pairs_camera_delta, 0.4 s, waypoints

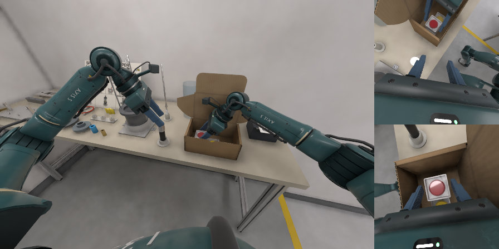R 66 44 557, -52 60 60, 23 -59 78, 68. L -95 -24 432, 49 64 59, 17 60 -79, 53. Base. Head 13 37. Camera 427, 0 -80 -60

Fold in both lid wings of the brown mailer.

R: position x=+34 y=-67 z=-92 rotation rx=+4.7 ry=+3.5 rz=+0.9 | L: position x=+41 y=-93 z=+67 rotation rx=+0.5 ry=+4.9 rz=+17.6 grip=-18 | base forward=+0 left=+0 turn_left=+0.0 | head pan=-0.1 tilt=+0.0
